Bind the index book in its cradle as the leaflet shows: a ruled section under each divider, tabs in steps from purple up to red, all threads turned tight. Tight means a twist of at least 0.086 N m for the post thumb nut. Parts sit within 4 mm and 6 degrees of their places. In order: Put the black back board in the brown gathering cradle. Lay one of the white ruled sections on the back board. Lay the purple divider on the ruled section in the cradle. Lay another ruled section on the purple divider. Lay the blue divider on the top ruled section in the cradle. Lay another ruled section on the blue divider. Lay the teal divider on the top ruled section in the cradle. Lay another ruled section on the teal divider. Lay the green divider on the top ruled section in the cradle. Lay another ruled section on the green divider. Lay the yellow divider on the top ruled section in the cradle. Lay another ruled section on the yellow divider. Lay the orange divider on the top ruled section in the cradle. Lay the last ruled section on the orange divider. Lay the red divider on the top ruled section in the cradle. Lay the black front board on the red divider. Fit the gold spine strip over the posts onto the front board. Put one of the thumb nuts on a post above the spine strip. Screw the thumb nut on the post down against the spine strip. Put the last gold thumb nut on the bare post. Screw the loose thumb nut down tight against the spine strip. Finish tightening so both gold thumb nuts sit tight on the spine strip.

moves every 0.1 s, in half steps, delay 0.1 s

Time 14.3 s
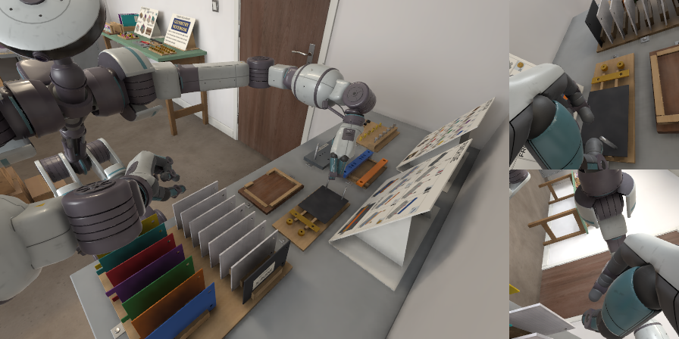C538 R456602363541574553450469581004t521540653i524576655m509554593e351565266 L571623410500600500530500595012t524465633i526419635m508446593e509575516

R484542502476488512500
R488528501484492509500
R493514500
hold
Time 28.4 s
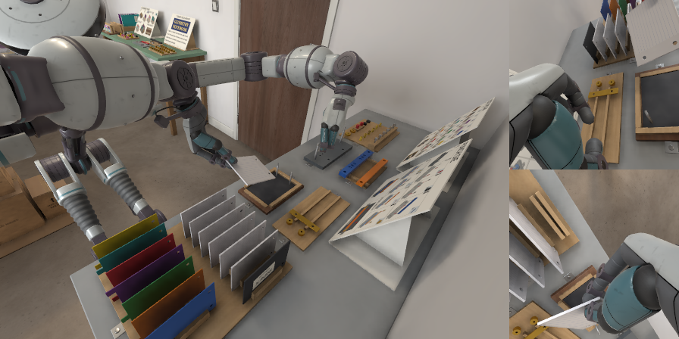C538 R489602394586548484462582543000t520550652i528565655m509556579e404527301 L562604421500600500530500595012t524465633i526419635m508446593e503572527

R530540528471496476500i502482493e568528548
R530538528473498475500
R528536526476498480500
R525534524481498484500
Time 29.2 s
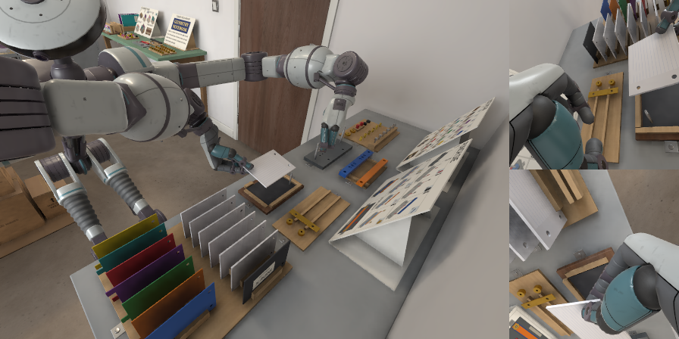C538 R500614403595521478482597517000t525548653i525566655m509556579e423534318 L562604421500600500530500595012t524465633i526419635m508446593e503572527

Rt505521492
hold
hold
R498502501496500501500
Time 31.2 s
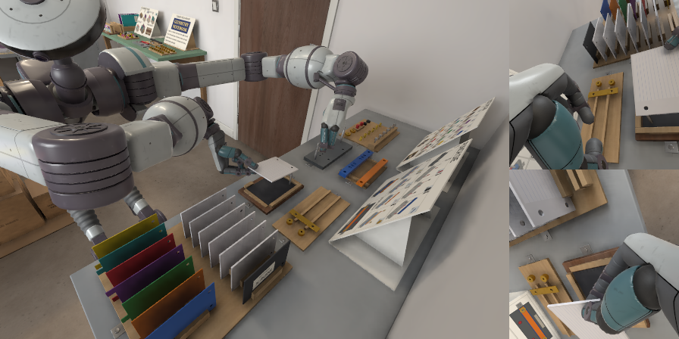C538 R505619410596511474485598485000t525548653i525566655m509556579e437559328 L562604421500600500530500595012t524465633i526419635m508446593e503572527

hold
hold
R500502500502502499500e501518494
R500502500504502499500e501532494
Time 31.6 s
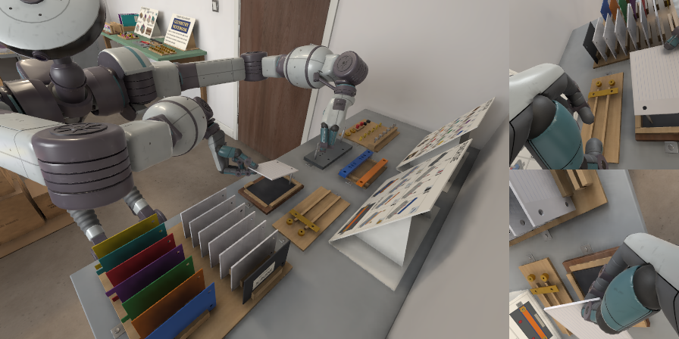C538 R504619410596510474485598485000t526549653i528567655m509556579e438560328 L562604421500600500530500595012t524465633i526419635m508446593e503573527

R502506499504504499500t500519493i501479491e500538490
R500508497503504498500e501540494
R499512498e500540493
R500512500502500499500i497478490e499538496
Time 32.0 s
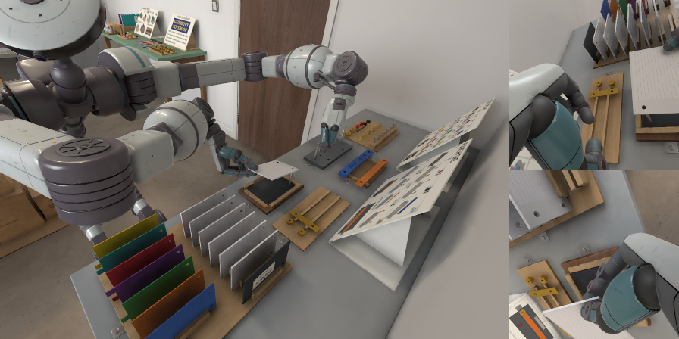C538 R504620410595511472486598488000t526549653i533566655m509556579e438569326 L562604421500600500530500595012t524465633i526419635m508446593e503573527

R500512500e499536496
R500514500e499536496
R500510500t505520493i503480492e500534500
R498508501e499534498
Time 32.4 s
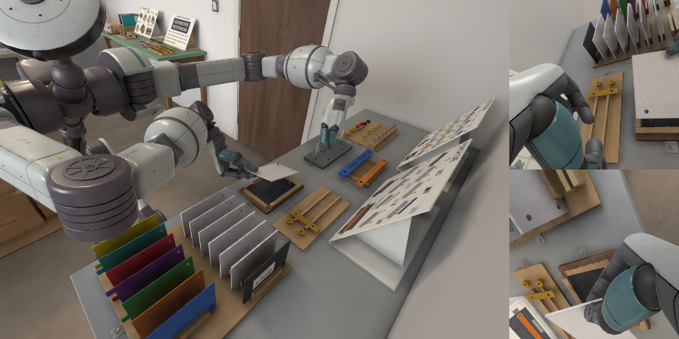C538 R504623409595511472486598489000t521549652i525566655m509556579e437576325 L562604421500600500530500595012t524465633i526419635m508446593e503573527

hold
hold
R501500502
hold
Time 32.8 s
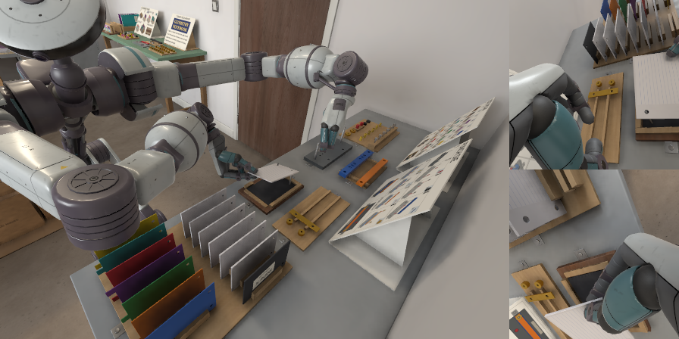C538 R504624410595510472486598489000t521549653i525567655m509556579e437579325 L562604421500600500530500595012t524465633i526419635m508446593e503573527

hold
hold
R500496500502500503500
R500492500507500503500
R500486497512502506500
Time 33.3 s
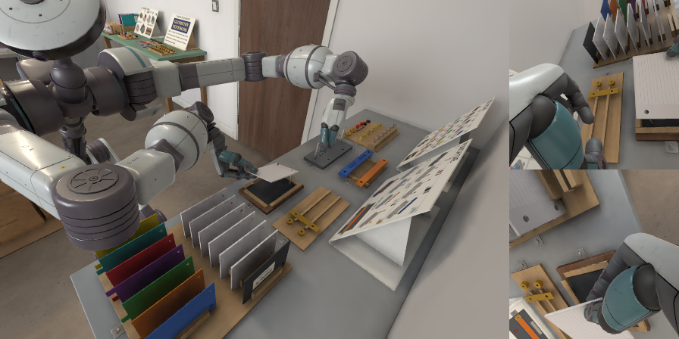C538 R504623410595512472485598491000t521549653i525567655m509556579e437579324 L562604421500600500530500595012t524465633i526419635m508446593e503573527

R500482497516502508500
R500478497519502509500
R500480497519502509500
R500484497515500507500e489494481
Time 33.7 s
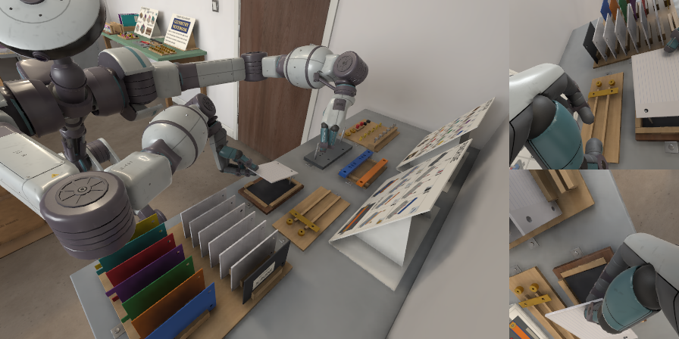C538 R504619409593522472478598504000t521549653i525567655m509556579e434581320 L562604421500600500530500595012t524465633i526419635m508446593e503573527

R499490498510500503500e492480486
R500492500e496484491
hold
hold
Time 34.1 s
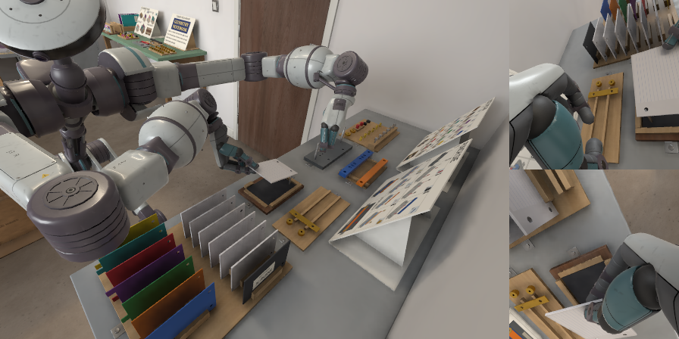C538 R504618409593525473477597509000t521549653i525566655m509556579e434579319 L562604421500600500530500595012t524465633i526419635m508446593e503573527

hold
R499502498500500497500
R499502498503500493500
R499504498505498489500t507520492
R499506498505498487500
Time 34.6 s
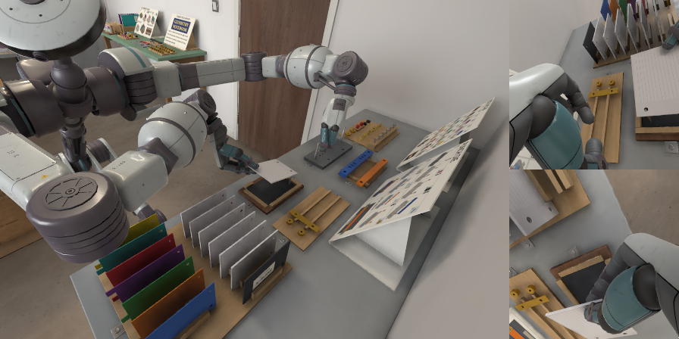C538 R504618409594522473480598510000t521549653i525566655m509556579e433580318 L562604421500600500530500595012t524465633i526419635m508446593e503573527

R499510498506498488500
R497512500506498491500
R500512500503500493500
R500512500
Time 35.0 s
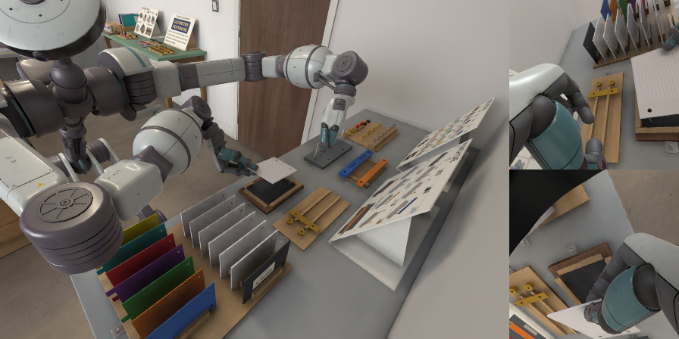C538 R504620408596515475488598514000t521549653i525566655m509556579e431583316 L562604421500600500530500595012t524465633i526419635m508446593e503573527

R500514500
R500514500
R500510500
R500508500
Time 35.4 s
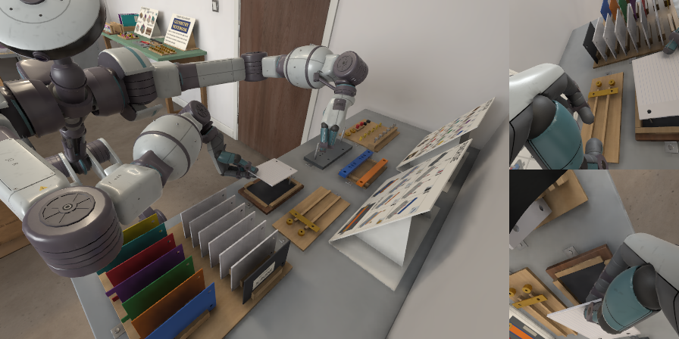C538 R504622408596515475489598513000t521549653i525566655m509556579e431585316 L562604421500600500530500595012t524465633i526419635m508446593e503573527

hold
hold
hold
R500496500
